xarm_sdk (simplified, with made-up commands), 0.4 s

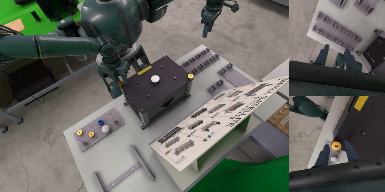R 271 -142 198, 0 1 -100, 76 65 1, 40. L 321 351 237, 0 0 -100, 30 -96 0, 42. Base. Camera 731 -255 763, -49 23 -84, 57 81 -11
right.set_servo_cartesian([270.8, -141.8, 198.5, 179.6, -0.2, 130.2])
right.set_gripper_position(309)
left.set_servo_cartesian([320.5, 351.5, 237.3, 180.0, 0.1, 17.2])
left.set_gripper_position(322)
base.move(0.0, 0.0, 0.0)

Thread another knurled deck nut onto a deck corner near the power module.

right.set_servo_cartesian([274.5, -164.1, 230.3, 179.6, -0.1, 140.1])
left.set_servo_cartesian([320.5, 351.6, 237.4, 180.0, 0.1, 17.2])
